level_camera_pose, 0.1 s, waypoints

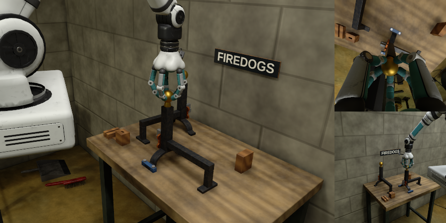R 11 326 931, 0 100 0, 17 0 -98, 35, tips 0 -27 145, 24 -8 144, 14 20 144, -15 20 144, -25 -8 145. Base. Camera 582, 1 38 92, 100 -3 0
R503582483500600500517500402035t500500500i500500500m500500500r500500500l500500500 B500500500

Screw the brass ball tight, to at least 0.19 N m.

R503582483500600500472500404020t500515492i479505489m488484489r511482489l522506489
